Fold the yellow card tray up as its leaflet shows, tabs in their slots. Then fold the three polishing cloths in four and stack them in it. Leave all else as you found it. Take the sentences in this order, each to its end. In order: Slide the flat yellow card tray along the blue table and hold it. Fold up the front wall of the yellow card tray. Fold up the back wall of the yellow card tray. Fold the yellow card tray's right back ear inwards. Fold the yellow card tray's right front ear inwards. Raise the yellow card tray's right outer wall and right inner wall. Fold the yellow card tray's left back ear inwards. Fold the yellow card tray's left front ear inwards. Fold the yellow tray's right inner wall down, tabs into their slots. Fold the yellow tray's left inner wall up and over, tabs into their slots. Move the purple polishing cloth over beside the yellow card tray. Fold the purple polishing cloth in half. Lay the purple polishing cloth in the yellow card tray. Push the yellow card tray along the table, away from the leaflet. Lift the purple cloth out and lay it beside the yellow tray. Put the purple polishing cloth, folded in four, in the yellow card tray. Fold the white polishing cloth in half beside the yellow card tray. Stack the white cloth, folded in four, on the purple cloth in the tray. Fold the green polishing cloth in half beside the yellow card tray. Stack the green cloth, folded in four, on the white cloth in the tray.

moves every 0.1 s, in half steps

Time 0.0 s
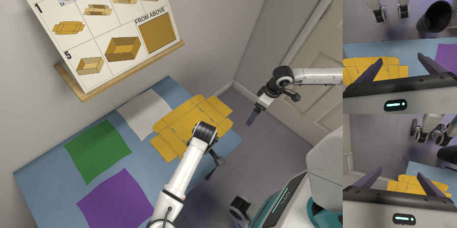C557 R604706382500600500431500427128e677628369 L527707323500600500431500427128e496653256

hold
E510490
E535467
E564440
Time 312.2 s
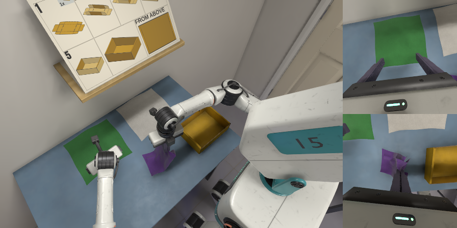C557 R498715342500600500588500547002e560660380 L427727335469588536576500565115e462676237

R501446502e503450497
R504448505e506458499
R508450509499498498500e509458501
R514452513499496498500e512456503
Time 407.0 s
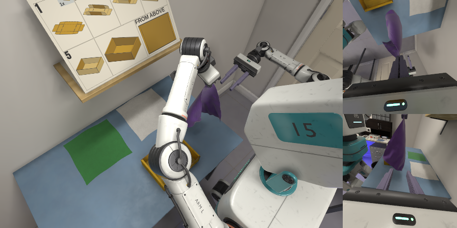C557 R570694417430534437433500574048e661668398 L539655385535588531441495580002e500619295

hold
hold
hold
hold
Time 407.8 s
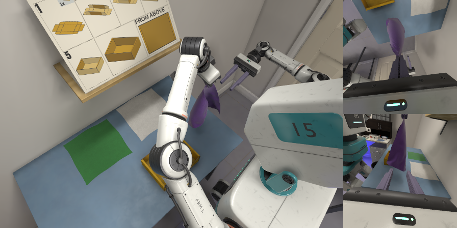C557 R570694417430534437433500574048e661668398 L539654385535588531440496580002e501619295

hold
hold
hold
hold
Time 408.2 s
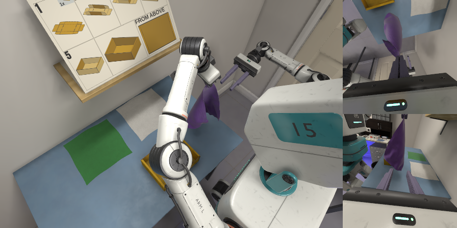C557 R570694417430534437433500574048e661668398 L539654385535588531440496580002e501619295

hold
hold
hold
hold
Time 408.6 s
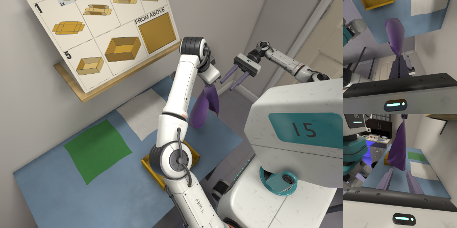C557 R570694417430534437433500574048e661668398 L539654385535588531440496580002e501619295

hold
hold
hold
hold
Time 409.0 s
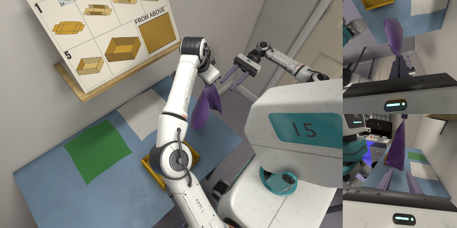C557 R570694417430534437433500574048e661668398 L539654385535588531440496580002e501619295

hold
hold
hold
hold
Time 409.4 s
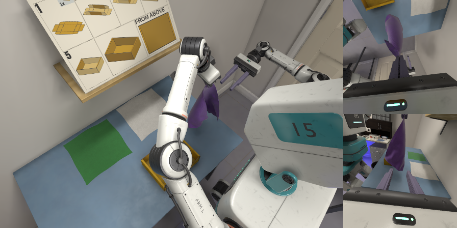C557 R570694417430534437433500574048e661668398 L539654385535588531440496580002e501619295

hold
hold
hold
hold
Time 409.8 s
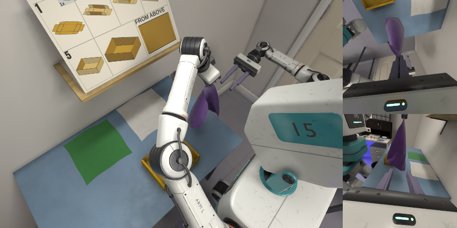C557 R570694417430534437433500574048e661668398 L539654385535588531440496580002e501619295

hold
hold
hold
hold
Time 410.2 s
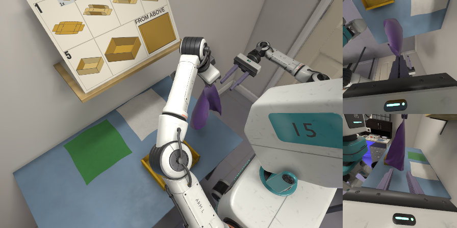C557 R570694417430534437433500574048e661668398 L539654385535588531440496580002e501619295

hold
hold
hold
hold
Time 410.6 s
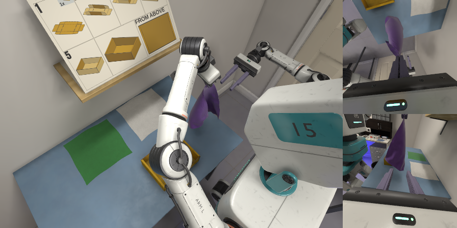C557 R570694417430534437433500574048e661668398 L539654385535588531440496580002e501619295

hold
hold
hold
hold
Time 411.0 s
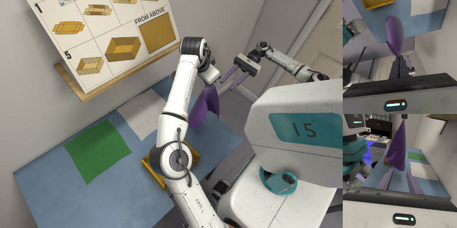C557 R570694417430534437433500574048e661668398 L539654385535588531440496580002e501619295

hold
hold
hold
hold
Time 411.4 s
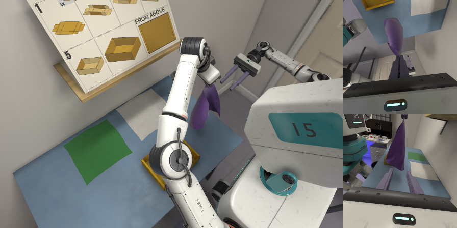C557 R570694417430534437433500574048e661668398 L539654385535588531440496580002e501619295

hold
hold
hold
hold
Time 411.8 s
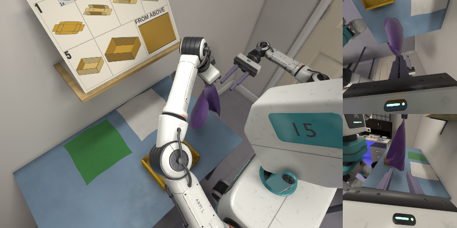C557 R570694417430534437433500574048e661668398 L539654385535588531440496580002e501619295

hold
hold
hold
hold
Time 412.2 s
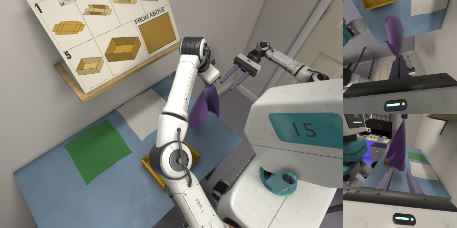C557 R570694417430534437433500574048e661668398 L539654385535588531440496580002e501619295

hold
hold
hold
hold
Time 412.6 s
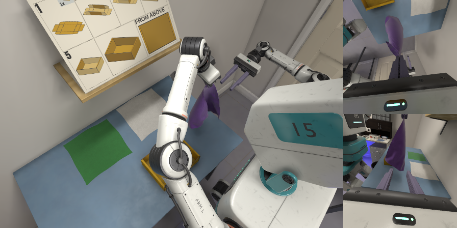C557 R570694417430534437433500574048e661668398 L539654385535588531440496580002e501619295

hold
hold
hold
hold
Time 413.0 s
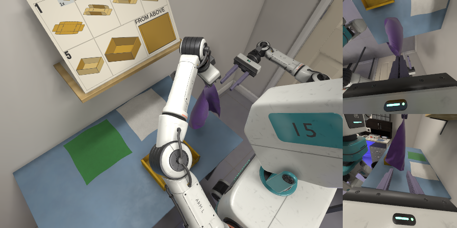C557 R570694417430534437433500574048e661668398 L539654385535588531440496580002e501619295

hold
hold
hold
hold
